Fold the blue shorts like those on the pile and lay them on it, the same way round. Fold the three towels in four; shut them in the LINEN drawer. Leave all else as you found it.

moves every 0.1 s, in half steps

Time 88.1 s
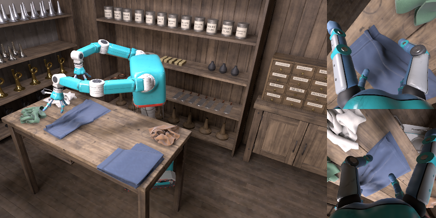C530 R347692680500600501587500451055t500466623i596500608m500534623r404500608e380640744 L323707605473595485414484549096t500554623i594500611m500445623r409500613e404659586

L477456470490504515500
L485468481493502510500
L493484493i502500498
hold
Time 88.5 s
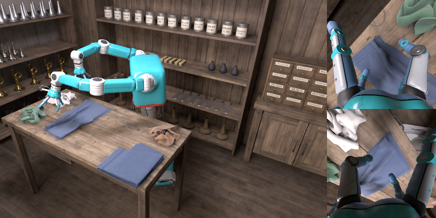C530 R347692680500600501587500451055t500466623i596500608m500534623r404500608e380640744 L320702601468593482416481551096t500554623i593500611m500445623r409500613e405656586

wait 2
Li502500498
hold
L504498502
L503498503i502500498
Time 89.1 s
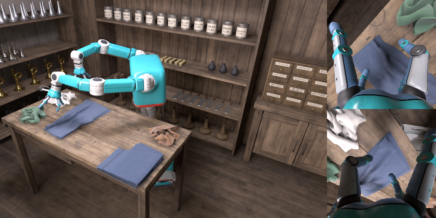C530 R347692680500600501587500451055t500466623i596500608m500534623r404500608e380640744 L320702601468593482416481551096t500554623i592500612m500445623r409500613e405656585

Li504500496
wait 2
L506498500501496501500t500508500m500493500
L510500502503490500500t500510500m500491500
L515504505504484499500
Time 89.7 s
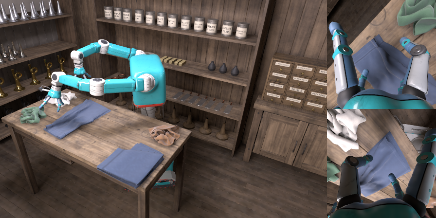C530 R347692680500600501587500451055t500466623i596500608m500534623r404500608e380640744 L320703601468593482414480548107t500560624i592500612m500440623r409500613e405656585

L518506508504480499500
L524506508507476499500m500498500
L527508508507472499500
L527508508507470499500
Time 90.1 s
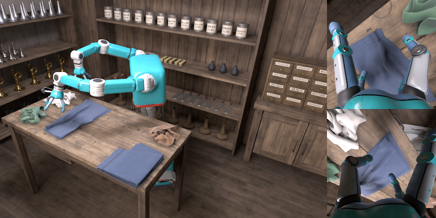C530 R347692680500600501587500451055t500466623i596500608m500534623r404500608e380640744 L325705603472594481407479531115t500564623i592500612m500436623r409500613e406657583

L525508509509470497500
L525508509509470497500
L525508509509470497500
L525508509509472497500
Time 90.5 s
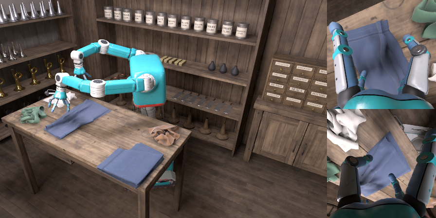C530 R347692680500600501587500451055t500466623i596500608m500534623r404500608e380640744 L330707605478596481402480508115t500564623i592500612m500436623r409500613e407658582

L527508508507472499500
L527508508507470499500
L525508509509470497500
L525508509509472497500
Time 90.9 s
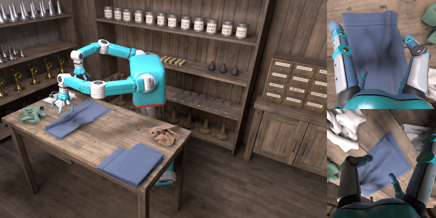C530 R347692680500600501587500451055t500466623i596500608m500534623r404500608e380640744 L336710607484597483403481485115t500564623i592500612m500436623r409500613e408659580

L525508509509472497500
L527508508507470499500
L527508508507470499500
L525508509509470497500
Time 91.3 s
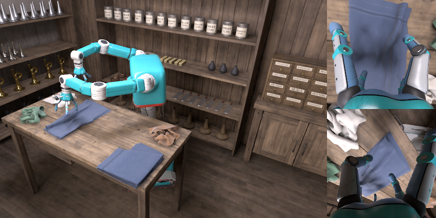C530 R347692680500600501587500451055t500466623i596500608m500534623r404500608e380640744 L341712608489598485408484463115t500564623i592500612m500436623r409500613e409660578

L527508511509470497500
L525508509509472497500
L527508508509472497500
L527508508509470497500
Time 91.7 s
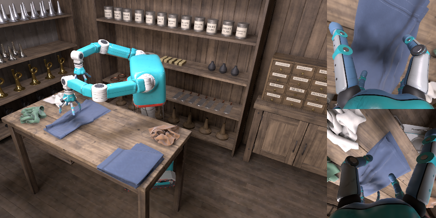C530 R347692680500600501587500451055t500466623i596500608m500534623r404500608e380640744 L347715611494599490419489443115t500564623i592500612m500436623r409500613e411662576

L527508508507470499500
L525510509507470499500
L525508509509470497500
L527508508509472497500
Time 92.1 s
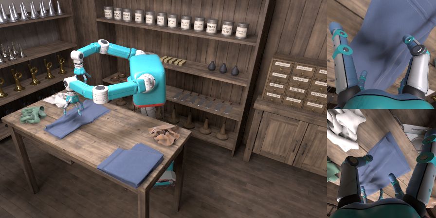C530 R347692680500600501587500451055t500466623i596500608m500534623r404500608e380640744 L352717612497600495434494425115t500564623i592500612m500436623r409500613e413664573

L527514508509472497500
L524532511507474499500
L518550510504478499500
L511562509503488497500
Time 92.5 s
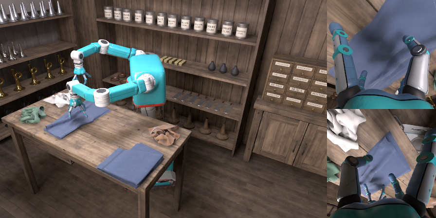C530 R347692680500600501587500451055t500466623i596500608m500534623r404500608e380640744 L357724615499600499449499414115t500564623i592500612m500436623r409500613e415668571

L503560509501496499500
L500548506
L501532504
L501514501
